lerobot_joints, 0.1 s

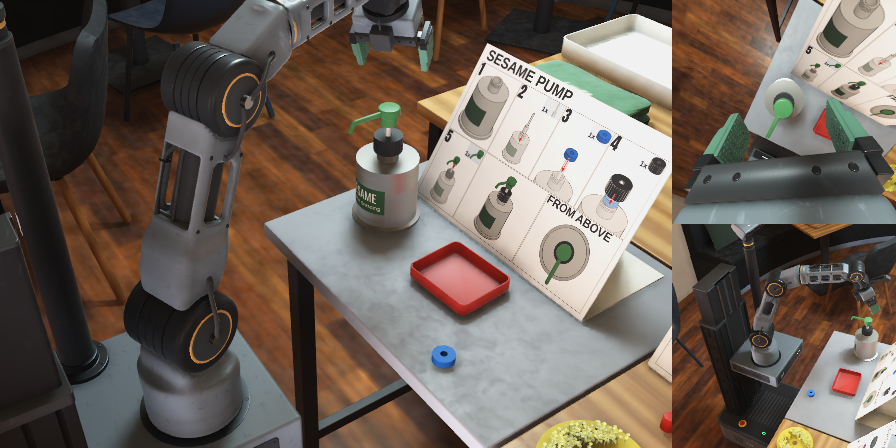R joints -21 13 73 5 71 160, 530 197 312, 33 22 -92, 64 -77 5, 94. Torso joints 343. Base. Camera -174 -798 885, 41 69 -60, 86 -52 -1
{"j1.pos": -20.9, "j2.pos": 12.5, "j3.pos": 73.4, "j4.pos": 5.1, "j5.pos": 71.3, "j6.pos": 160.2, "grip.pos": 100, "t1.pos": 342.9, "forward.pos": 0.0, "left.pos": 0.0, "turn_left.pos": 0.0}

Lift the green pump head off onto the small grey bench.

{"j1.pos": -21.2, "j2.pos": 13.5, "j3.pos": 72.3, "j4.pos": 5.9, "j5.pos": 71.2, "j6.pos": 163.8, "grip.pos": 100, "t1.pos": 342.9, "forward.pos": 0.0, "left.pos": 0.0, "turn_left.pos": 0.0}
